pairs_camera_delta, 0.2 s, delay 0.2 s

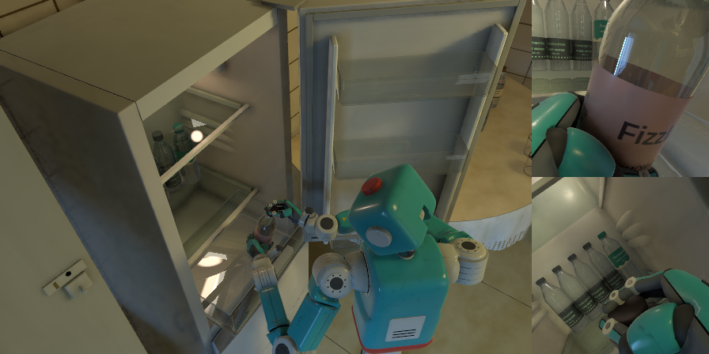R 8 93 1174, -98 13 -16, -20 -70 68, 4, tips 10 24 79, 15 33 79, 5 43 84, -8 33 42, -14 27 34. L -7 182 1271, 40 -26 88, 83 52 -22, 46, tips 8 -3 82, 12 -62 83, 1 -57 84, -9 -58 81, -20 -60 72. Camera 2143, -7 -72 -69

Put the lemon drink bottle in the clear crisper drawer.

R: position x=-1 y=+4 z=+5 rotation rx=-0.9 ry=+2.1 rz=+1.2 grip=-4 thumb thumb_x=+6 thumb_y=+31 thumb_z=-23 index index_x=-2 index_y=-4 index_z=-2 middle middle_x=-2 middle_y=-20 middle_z=-17 ring ring_x=+0 ring_y=-3 ring_z=-2 little little_x=+0 little_y=-1 little_z=+0 | L: position x=-1 y=-1 z=-1 rotation rx=+1.1 ry=-3.2 rz=-1.6 grip=-15 thumb thumb_x=+4 thumb_y=-45 thumb_z=-16 index index_x=+1 index_y=+19 index_z=+1 middle middle_x=+1 middle_y=+14 middle_z=-5 ring ring_x=+1 ring_y=+7 ring_z=-1 little little_x=+1 little_y=+3 little_z=+0
